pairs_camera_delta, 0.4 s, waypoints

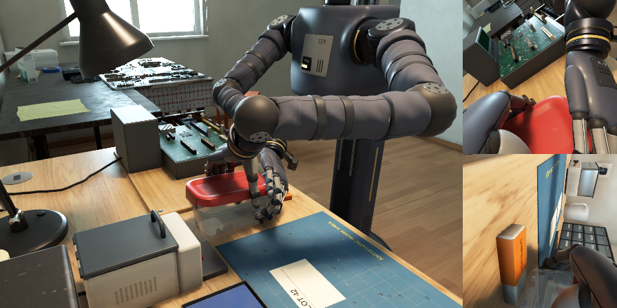R 42 117 773, -67 72 -18, 51 27 -82, 69, tips 7 7 124, 19 89 125, 2 91 125, -17 142 101, -38 124 84. L 18 73 743, 8 88 46, 47 38 -80, 95, tips 18 8 123, 21 -108 123, 4 -96 126, -12 -99 122, -28 -104 101. Camera 408, -1 -92 -38

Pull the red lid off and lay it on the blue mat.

R: position x=-2 y=+4 z=+2 rotation rx=+0.6 ry=-0.2 rz=+0.4 grip=-15 thumb thumb_x=+12 thumb_y=+52 thumb_z=-14 index index_x=+1 index_y=-25 index_z=-2 middle middle_x=+2 middle_y=-24 middle_z=-4 ring ring_x=+0 ring_y=+1 ring_z=+0 little little_x=+0 little_y=+1 little_z=-1 | L: position x=-24 y=-15 z=-9 rotation rx=-0.5 ry=-1.2 rz=+2.8 grip=-15 thumb thumb_x=-6 thumb_y=-45 thumb_z=+0 index index_x=-1 index_y=+30 index_z=+6 middle middle_x=+1 middle_y=+18 middle_z=-2 ring ring_x=+1 ring_y=+10 ring_z=+1 little little_x=+0 little_y=+2 little_z=+2
